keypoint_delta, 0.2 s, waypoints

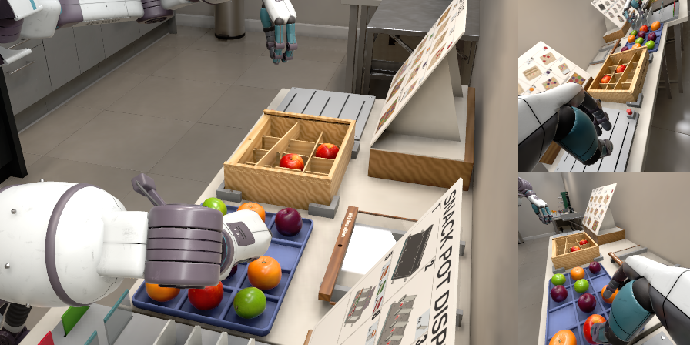R -68 554 696, -32 81 49, 83 -1 55, 32, tips 21 21 153, 21 95 154, 9 54 93. L 42 499 1459, 0 100 0, -45 0 89, 16, tips 22 -40 153, 34 -76 155, 9 -76 154. Base. Camera 1459, -1 50 86, 100 1 0

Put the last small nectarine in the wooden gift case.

R497516492502499503495500498t500500500i500500500m500501500 L500500500t500500500i500500500m500499500
